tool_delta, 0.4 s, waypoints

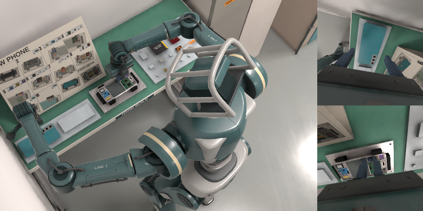R -103 1684 963, 1 100 1, 80 -1 60, 17. L -423 1648 678, 0 100 0, -59 0 80, 88. Base. Camera 1725, 3 90 44, 100 -4 0

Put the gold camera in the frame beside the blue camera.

R500500495500500500514
